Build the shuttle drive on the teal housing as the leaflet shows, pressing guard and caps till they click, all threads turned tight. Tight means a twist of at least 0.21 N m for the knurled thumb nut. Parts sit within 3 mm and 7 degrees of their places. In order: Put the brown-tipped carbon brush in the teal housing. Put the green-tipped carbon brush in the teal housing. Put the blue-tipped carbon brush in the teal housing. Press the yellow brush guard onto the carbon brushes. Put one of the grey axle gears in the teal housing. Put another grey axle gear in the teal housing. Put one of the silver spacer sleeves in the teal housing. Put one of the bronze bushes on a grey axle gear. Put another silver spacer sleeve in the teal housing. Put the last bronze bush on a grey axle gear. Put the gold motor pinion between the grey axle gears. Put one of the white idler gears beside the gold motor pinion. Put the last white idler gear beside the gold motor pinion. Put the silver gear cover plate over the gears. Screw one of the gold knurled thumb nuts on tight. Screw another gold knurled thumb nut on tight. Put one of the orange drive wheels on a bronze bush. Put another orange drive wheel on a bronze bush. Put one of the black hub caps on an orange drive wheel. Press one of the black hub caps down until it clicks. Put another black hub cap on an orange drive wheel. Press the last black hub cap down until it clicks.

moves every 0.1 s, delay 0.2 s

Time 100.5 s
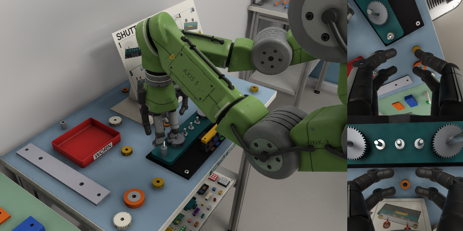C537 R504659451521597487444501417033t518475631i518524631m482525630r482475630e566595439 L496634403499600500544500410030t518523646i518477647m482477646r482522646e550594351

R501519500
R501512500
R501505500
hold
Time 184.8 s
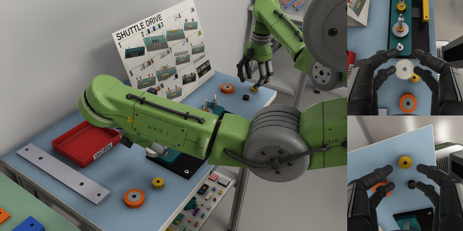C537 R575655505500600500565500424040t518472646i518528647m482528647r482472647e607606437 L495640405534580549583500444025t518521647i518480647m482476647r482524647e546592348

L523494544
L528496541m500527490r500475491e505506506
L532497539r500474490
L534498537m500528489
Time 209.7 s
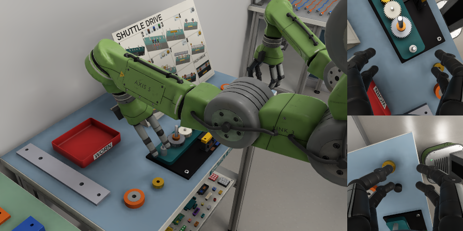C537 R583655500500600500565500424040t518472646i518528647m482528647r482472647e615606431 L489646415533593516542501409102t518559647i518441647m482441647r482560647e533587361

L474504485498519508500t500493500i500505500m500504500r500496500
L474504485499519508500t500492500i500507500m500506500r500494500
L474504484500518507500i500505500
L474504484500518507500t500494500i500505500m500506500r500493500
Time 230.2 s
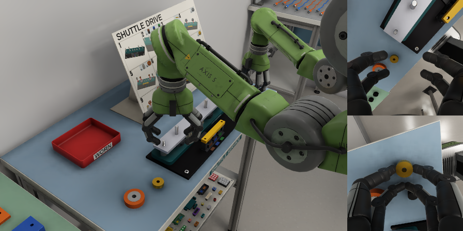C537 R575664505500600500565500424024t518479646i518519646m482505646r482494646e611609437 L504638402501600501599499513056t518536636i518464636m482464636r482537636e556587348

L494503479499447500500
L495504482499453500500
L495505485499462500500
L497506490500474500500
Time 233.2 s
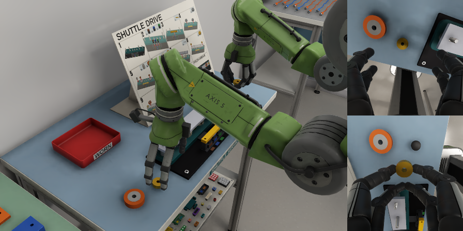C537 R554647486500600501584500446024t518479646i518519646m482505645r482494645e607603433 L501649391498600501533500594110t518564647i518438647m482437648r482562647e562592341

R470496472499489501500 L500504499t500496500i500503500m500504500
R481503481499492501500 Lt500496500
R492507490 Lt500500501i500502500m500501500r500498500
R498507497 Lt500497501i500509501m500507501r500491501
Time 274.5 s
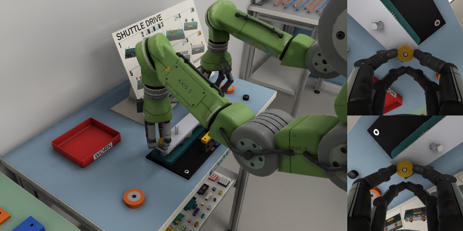C537 R537650478500600500403500476024t518479646i518520646m482507646r482496646e601594434 L494650415500600500512500401024t518520646i518480646m482496646r482507646e546601359

R509499495499556500500 L506499506500556500500
R508499493499556500500 L507499506500557501500
R507499492500555500500 L508499504500556501500
R505499491500555500500 L509499503500556500500
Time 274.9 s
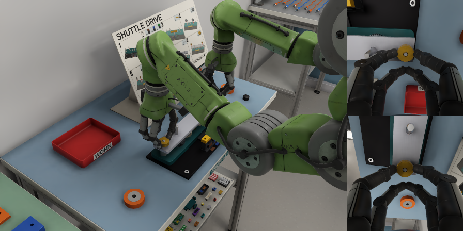C537 R540650477500600500415500553024t518480646i518520646m482507646r482496646e604590432 L495650418500600500437500422024t519520646i518481646m482496646r482507646e545604361

R504499490500556500500 L509499501500556500500
R502499490500556500500 L509499499500557500500
R500499490500556500500 L509499497500557500500
R499499490499556500500 L509499496500557500500
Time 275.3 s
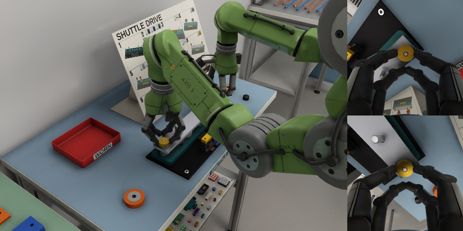C537 R543650474500600500478500597024t518480646i518520646m482507646r482496646e606586430 L498650420500600500400500491024t519520646i518481646m482496646r482507646e546606362

R497499491499556500500 L507499495500556500500
R496499492500554500500 L506499494500554500500
R496499494500545500500 L505499494500545500500
R497499496500533500500 L503499495500534500500
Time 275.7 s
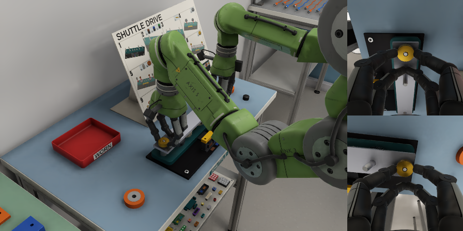C537 R542650471500600500554500584024t518480646i518520646m482507646r482496646e607586429 L502650418500600500424500565024t519520646i518480646m482496646r482507646e548609360

R498499497500518500500 L502499497500519500500
hold
R501499499500501500500
hold
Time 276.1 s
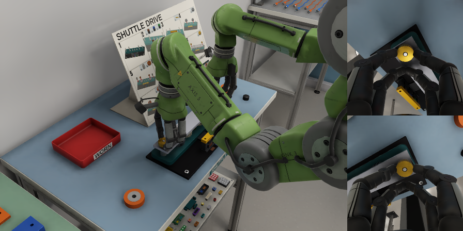C537 R540650469500600500587500549024t518480646i518520646m482507646r482496646e606586429 L503650417500600500465500594024t519520646i518480646m482496646r482507646e549611359

hold
R501498499t500507498i500488496m500487494r500513494 Lt500492498i500512496m500513494r500488495
Rt500502499i500496499m500495498r500505498 L501498500t500497499i500504499m500504498r500496498
R501497499t500499500i500501500m500501500r500499500 L501497500t500501500i500499500m500499500r500501500
R501495499500498500500t500499500i500501500m500501500 L501495500500499500500t500502500i500499500m500499500r500501500
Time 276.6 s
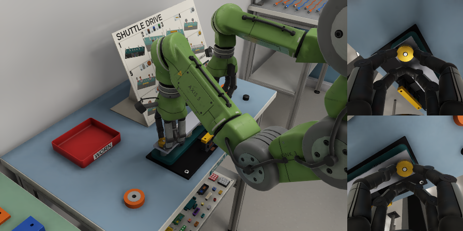C537 R540650469500600500588500548025t518479646i518520646m482507646r482496647e606586429 L503650417500600500465500594024t519520646i518480646m482496646r482507646e549611359

R502492500500489500500t500499500i500502500m500502500r500498500 L500493500500489500500t500502500i500499500m500498500r500502500
R503490502500477500500t500498500i500502500m500502500e500521501 L499490502500477500500t500503500i500499500m500498500r500502500e498486502
R505487504500462501500t500494500i500505500m500507500r500493500e499525502 L497487504500462500500t500506500i500495500m500493500r500507500e497479503
R506485506500451501500t500492500i500507500m500515500r500485500e499516502 L496485505500451500500t500508500i500493500m500485500r500515500e498487503
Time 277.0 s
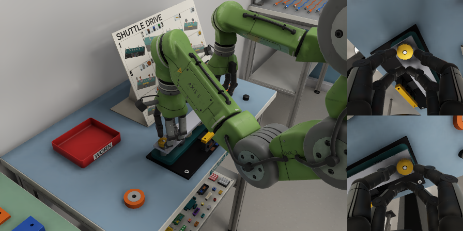C537 R541648469500600500582500557029t518478646i518522646m482509647r482493647e606586429 L503648417500600500456500590029t519522646i518477647m482494647r482510646e549610360

R505489507500446500500t500495500i500505500m500516500r500482500 L494489505500445500500t500505500i500496500m500482500r500515500e495482505
R503496506500445500500t500499500i500501500 L493495503500444500500t500501500i500499500m500486500
R501498507500444500500t500503500i500498500e495508505 L492497501500443500500t500497500i500502500
R501501507500444500500 L492501499500443500500
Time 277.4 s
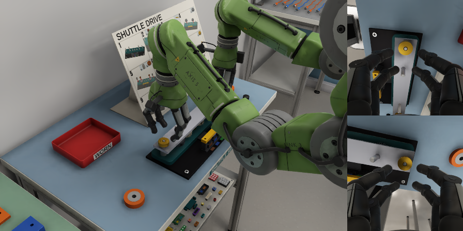C537 R542643472500600500528500596042t518470646i518528646m482523647r482479647e606593430 L501643419500600500409500541042t519530646i518472647m482479647r482523646e547603361

R498499508500444500500 L492499498500444500500
R497499507500444500500 L492499497500444500500
R496499506500444500500 L494500495500443500500
R495499505500444501500e491511506 L494499494501443500500
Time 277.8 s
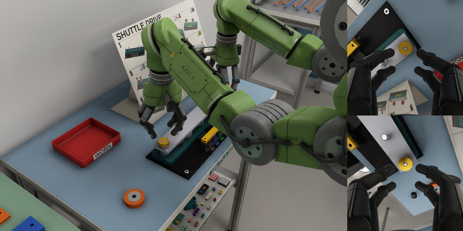C537 R542643475500600500451501587037t518473646i518526646m482527647r482474647e604596432 L497643419500600500407500463037t519527646i518474647m482474647r482526646e546598362

R493499504500445501500 L496499492501444500500
R492499502500444501500 L497499491500444500500
R492498500501444500500 L498499491500444500500
R493500498501444500500 L500500490500443500500
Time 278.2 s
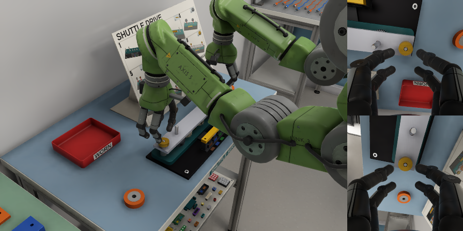C537 R539643477500600499404500527037t518473646i518526646m482527647r482474647e601600434 L495643417500600501462501408037t519527646i518474647m482474647r482526646e546595360

R493499497500444500500 L502499491500443500500
R493499495500445500500 L504499491500444500500
R494499494500444500500 L505500492500444500500e505495494
R495500493500444500500e497500499 L507500493500444500500e505501494
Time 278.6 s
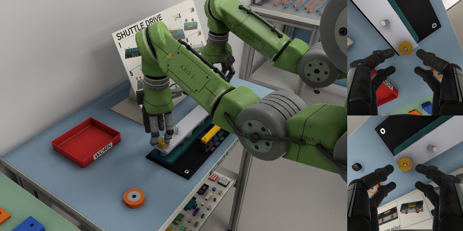C537 R536643477500600500413500450037t518473646i518526646m482527647r482474647e598602436 L495643413500600500540500408037t519527646i518474647m482474647r482526646e547591358

R496500492500444500500 L508499494500444499500e504503495
R498498491500444501500e501495497 L508499496500443500500e504504496
R500500490500444500500 L509501497500443500500e504504496
R501499491500444500500e503496496 L509498499501444500500e504501497
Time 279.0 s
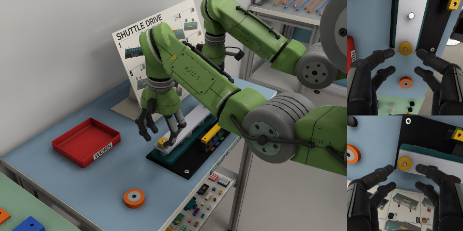C537 R534643474500600500475500403037t518473646i518526646m482527647r482474647e596603436 L497643411500600500593500464037t519527646i518474647m482474647r482526646e550590355

R503500492500444500500e504499496 L510500500500443499500e503504498
R505499492500444501500 L509499503500443500500e502500500
R507500492499444500500 L508500504500443500500e501500501
R507499494500446500500e506497496 L507499505500445500500e501497502
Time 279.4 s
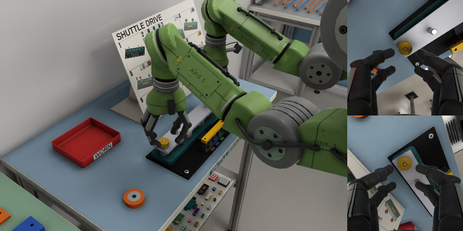C537 R534643471500600500551500414037t518473646i518526646m482527647r482474647e598602434 L501643411500600500591500542037t519527646i518474647m482474647r482526646e551591354

R506499496500455500500 L505499505500455500500e500496502
R505500497500467500500 L503499504500467500500
R504501498500482500500 L502501501500482500500
L501499500501493500500
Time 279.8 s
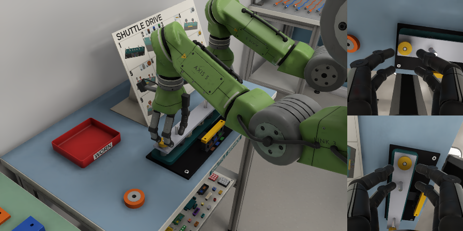C537 R537643469500600500594500467037t518473646i518526646m482527647r482474647e600602432 L503643413500600500542500591037t519527646i518474647m482474647r482526646e552590354

hold
R501499500500500500500 L501499499500500500500
hold
hold
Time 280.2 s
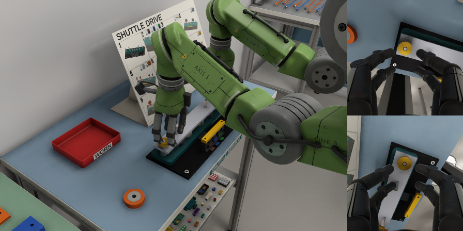C537 R537643469500600500597500476037t518473646i518526646m482527647r482474647e601603432 L503643414500600501532499595037t519527646i518474647m482474647r482526646e552590354

R500507500 L500507500
R500514500 L500514500
R500517500 L500517500
R500514500t500502500i500498500m500497499r500504499 L500513499t500498500i500503500m500503500r500498500
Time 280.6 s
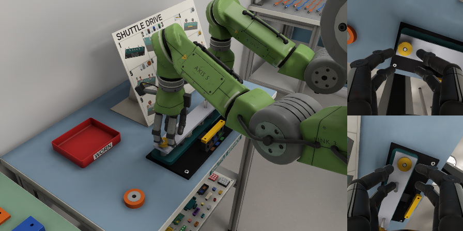C537 R537645469500600500597500477037t518473646i518526646m482527647r482474647e601604432 L503645414500600500532500595037t519527646i518474647m482474647r482526646e552590355

R501508499t500504500i500496500m500495499r500506499 L501508499t500496500i500506500m500505500r500495500
Rt500504500i500496500m500495500r500505500 Lt500496500m500505500
Rt500504500i500496500m500496500r500504500 Lt500496500i500506500m500505500r500495500
Rt500504500i500496500m500496500r500504500 Lt500496500i500501499m500505500r500495500
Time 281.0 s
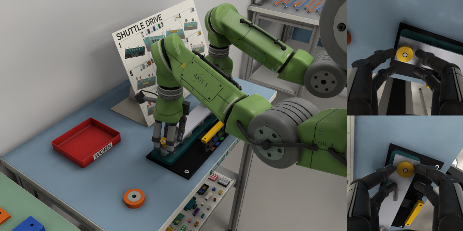C537 R537650469500600500597500477032t518476646i518524646m482524646r482478646e601607432 L503650414500600500532500595031t519524646i518477647m482477647r482523646e552592354

Rt500504500i500496500m500496500r500505500 Lt500496500i500500499m500505500r500495500
Rt500499500i500501500m500496500 Lt500501500m500505500r500495500
Rm500496500r500505500 Lm500505500r500495500
R501500499m500496500r500505500 Lm500505500r500495500
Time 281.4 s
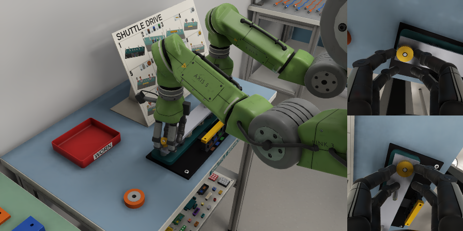C537 R537650469500600500597500477027t518479647i518522647m482519646r482483646e601607432 L503650414500600500532500595028t519521647i518477647m482483647r482518646e552592354

Rm500496500r500505500 Lm500505500r500495500
Rm500496500r500505500 Lm500505500r500495500
Rm500496500r500505500 Lm500506500r500495500
Rm500496500r500505500 Lm500506500r500495500
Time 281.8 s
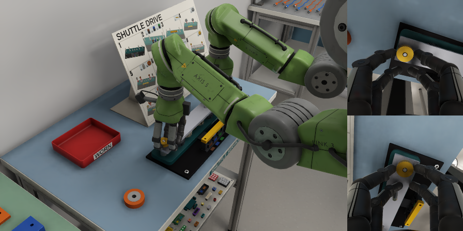C537 R537650469500600500597500476030t518477647i518523647m482514646r482488647e601607432 L503650414500600500532500595029t519522646i518477647m482488647r482512647e552592354

Rm500496500r500505500 Lm500505500r500495500
Rm500496500r500504500 Lt500495499i500508498m500508497r500493497
Rm500496500 Lt500482493i500527489m500525484r500476485
Rm500495500 Lt500471485i500541477m500538470r500462471
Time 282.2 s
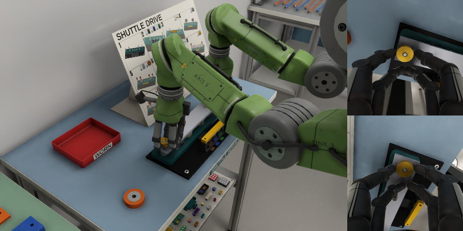C537 R537650469500600500597500477030t518477647i518523647m482510646r482494647e601607432 L503650414500600500532500595029t519522646i518477647m482494647r482507647e552592354

Rt500501500i500498500m500499500r500502499 Lt500468483i500545472m500541465r500459467
Rt500514495i500480493m500482490r500520489 Lm500541466
Rt500526488i500463481m500466476r500536475
R500499500500502500500t500533482i500455471m500457465r500543463 L501499499500502500500t499474487i500538479m500535474r500465475
R499499500500511500500i500456472m500459467r500542464 L500499498500511500500t499481492i500531486m500528482r500472483
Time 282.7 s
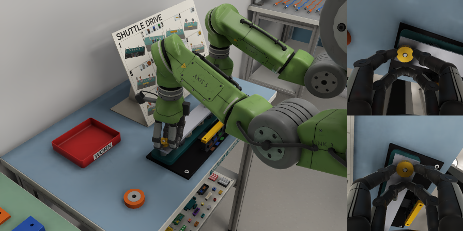C537 R537650469500600500597500477026t518479646i518521646m482507646r482496646e601607432 L503650414500600500532500595022t519518645i518480646m482496645r482505645e552592354

R497498501500524500500t500531483m500459467 L499499496500524500500t500487495i500522491m500520488r500480489
R496498502501539500500r500542465 L498499494500539500500t500483493i500527488m500525485r500476486
R495498504501551500500 L496499493501550500500t500484494i500526489m500524486r500476487
R495498506501557500500 L494499494501556500500t500482493m500525485r500475486e498510500
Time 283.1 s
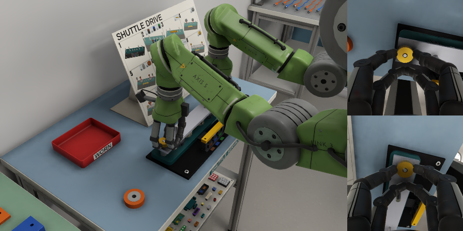C537 R536650469500600500592499461022t518481645i518520646m482506645r482497645e601606432 L502650413500600500547500588023t518519645i518480646m482496646r482505645e552593354

R496498507500558500500 L493499495500558501500t500479491i500531485m500530481r500471482e496511502
R498498508500558500500 L492499497500558501500t500475489i500535482m500533477r500467478e495510504
R500498508500558500500 L492499498500557500500t499472486i500538478m500537472r500464473e494508505
R502498508501558500500 L492499500500557500500t499469483i500542474m500540468r500461469e493507506
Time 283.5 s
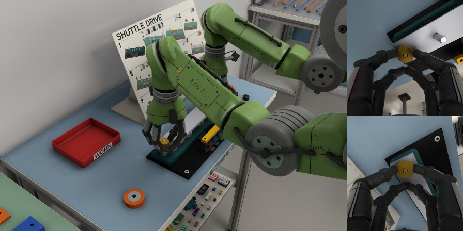C537 R534650471500600500541500409022t518481645i518520646m482506645r482497645e599603433 L500650411500600500594500533023t519519646i518481646m482496646r482505645e551596354

R503498508501558500500 L492499501500558501500t499468482i500543473m500541466r500460467e493507506
R505498507501558499500 L492499502500557501500t500468482e493506507
R506498506500559499500 L493499504500557501500r500460468e492506508
R507498505500558500500 L494498505500557501500
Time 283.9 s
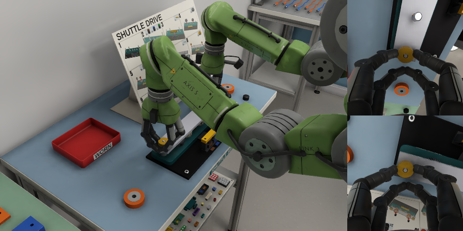C537 R534650475500600500461500408022t518482645i518520646m482506645r482497645e599599434 L497650412500600500589500454022t518519646i518482645m482496645r482505645e549599356

R508498503500558500500 L495498506500557500500
R509498501500558500500 L497499507500557500500
R509498500500558499500 L498498508500557500500
R509498498500558499500 L500498508501557501500
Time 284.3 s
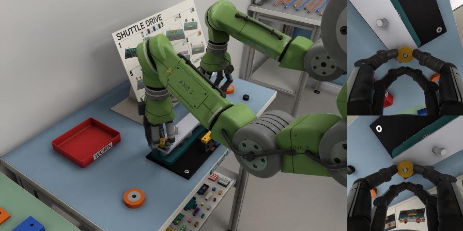C537 R537650478500600500406500467022t518482645i518520646m482506645r482497645e600596434 L495650414500600500528500404022t519519645i518481645m482496645r482505645e547602359

R509498496500558499500 L501498508501557501500
R508498494500558500500 L503498508501557501500
R507498493500558500500 L505498507500558500500
R505498492500558500500 L506498506500557500500
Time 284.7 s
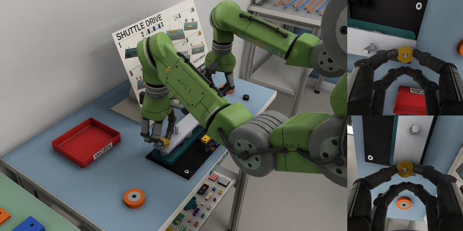C537 R540650477500600500411500546022t518482645i518520646m482506645r482497645e603592433 L495650417500600500450500413022t519519645i518481646m482496645r482505645e545604361

R504498492500558500500 L507498505501557500500
R502498491500558500500 L508498503501558500500
R500498491500556500500 L509498502501556501500
R500498493499547500500 L507498501500546501500
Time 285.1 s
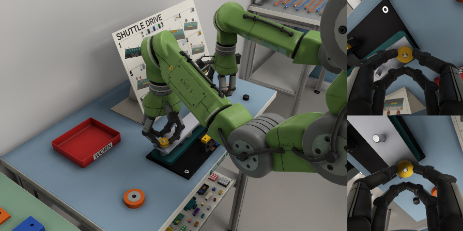C537 R542650474500600501474500596022t518481645i518520646m482506645r482497645e606589431 L498650419501600500403500476022t519518645i518481646m482496645r482505645e546606362

R500498495499535501500 L506498501501535500500
R500498497500520501500e501496499 L504498501501520500500e499507502
hold
hold
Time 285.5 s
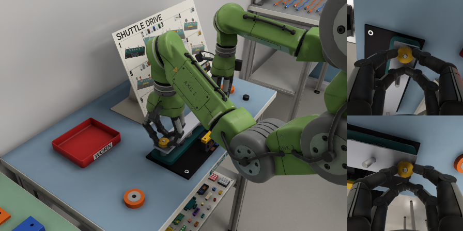C537 R542650471500600500538500593022t517481645i518520646m482506645r482497645e607585430 L500650418500600500408500540021t520518645i518481646m482496645r482505645e547608361

hold
Lt498470484i501544472
R501498499500503500500 L502498503500502500500
R501498498500510500500e500507500 L503498502500509500500i501544472e499498503
R500499498500517500500t502530484i499456472e500511500 L504498501501517500500i501544472e500498501
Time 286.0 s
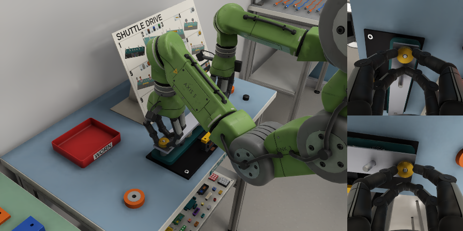C537 R542650471500600500543500590022t517482645i518520646m482506645r482497645e607585429 L500650418500600500411500546021t520518645i518481646m482496645r482505645e547610361

R499499497500522501500i499456472 L505498501501522500500i502544472
R499498497500521501500i498456472e499510500 L505498501501521500500i502544472e500499500
R500498498500514500500i498456472 L505498503501514500500i502543473
Ri498455472 Li502543473
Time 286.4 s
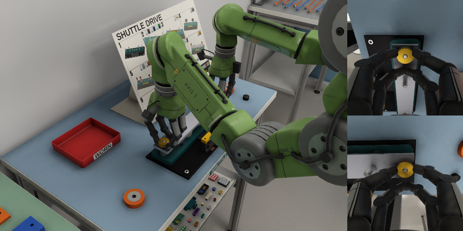C537 R541650471500600500559500581023t517481645i518520646m482506645r482497645e607587429 L501650417500600499421500561020t520518645i518482646m482496645r482505645e547610361

Rt500528485i498455471 Lt498473485i502543472
Ri498455471 Li502543472
Rt500522490i498464481m500466477r500534476 Lt499479490i502535482m500533477r500468478
Rt500508497i499486495m500487494r500513493 L506496505t499493497i501513496m500513494r500488494
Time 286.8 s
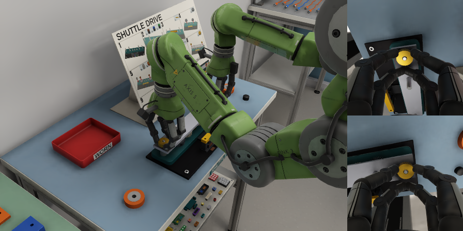C537 R540650471500600500568500573021t518483645i518520646m482506645r482497645e606589429 L500651417500600499429500570018t520516645i518482645m482496645r482505645e548610360

R504498498t500499500i500500501m500500501r500499500 Lt500501500i500500501m500499500r500500501
R504498498t500499500i500501500m500501500 L506496504t500501500i500499500r500501500
R504496499t500499499i500501499m500501499r500499499 L505495503t500500499i500500499m500499499r500501499
R503491499t500499499i500501499m500502499r500499499 L503491501t500500499i500500498m500499499r500502499
R502485500t500495500i500505500m500507500r500494500 L501485500t499504500i500497499m500494500r500507500
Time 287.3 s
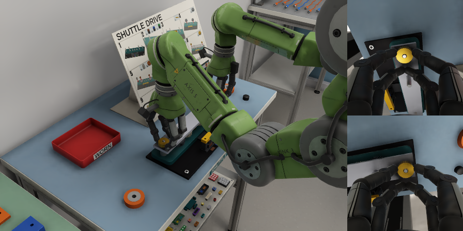C537 R541649470500600500568500573027t518480645i518523647m482508647r482495646e607589429 L501650418500600500429500571025t520519645i518478647m482493646r482507646e548609360

R502481502500497500500t500490501i500507500m500515500r500485500 L498480496t499510501i500492500m500484501r500516501
R502482506500491500500t500496502i500501501m500512501r500485501 L495480490500499500500t499505501i500497501m500487501r500512501
R506488516500477500500t500493501i500505500m500513501r500483501 L488489476500496500500t499507501i500494501m500486501r500513501e501488489
R509495527500464500500i500503500e492521512 L481498462500494500500m500491500e503489480
